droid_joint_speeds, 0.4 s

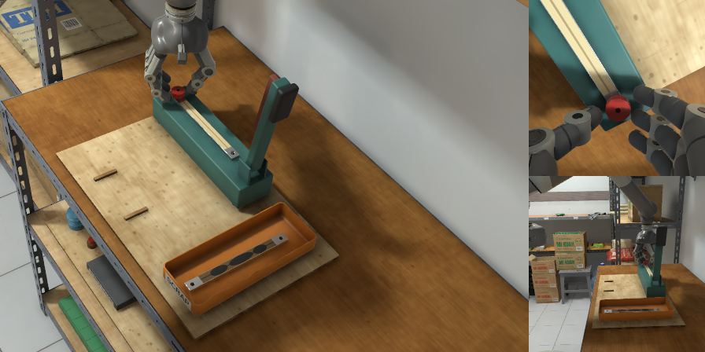R joints 18 54 8 82 -23 52 -136, 685 -135 105, 0 0 -100, -45 89 0, 33, tips 0 -29 176, 30 27 178, 0 27 179, -30 27 178. Torso joints 872. Base. Camera -392 -663 1086, 67 19 -72, 38 -92 11

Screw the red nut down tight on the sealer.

[0.00, 0.00, 0.00, 0.00, 0.00, 0.00, -0.03, 0.81, 0.000, 0.007, 0.000, 0.000, -0.010, 0.000, 0.000, -0.009, 0.000, 0.000, -0.005, 0.000, 0.000, 0.000, 0.000, 0.000]
